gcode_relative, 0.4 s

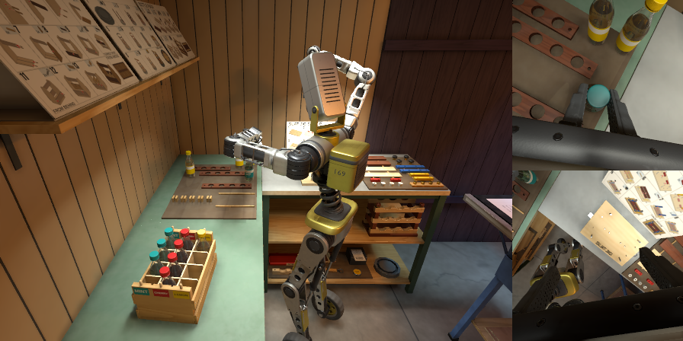R 301 -356 507, 0 0 -100, 0 -100 0, 110. L 535 -109 168, 45 -33 -83, -59 -80 0, 28. Base. Camera -385 1064 826, 53 -72 -45, -80 -59 0

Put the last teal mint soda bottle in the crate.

T2 G91 G1 X0.4 Y0.9 Z28.5 A0.0 B0.0 C0.0 S0.3
